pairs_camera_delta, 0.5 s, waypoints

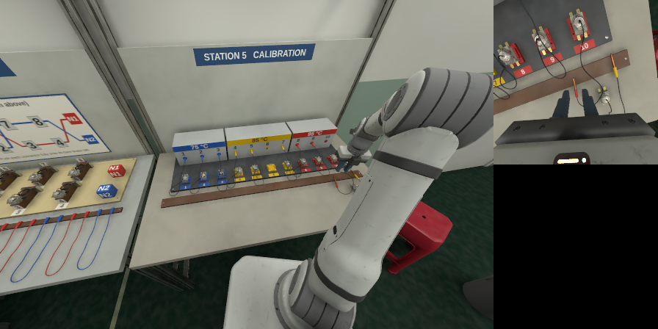R 430 20 741, 1 64 77, 100 7 -7, 24. Base. Head 5 46. Camera 637, 0 -69 -72

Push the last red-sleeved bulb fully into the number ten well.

position x=-8 y=+41 z=-6 rotation rx=+0.9 ry=+2.7 rz=+2.8 | base forward=+0 left=+0 turn_left=+0.0
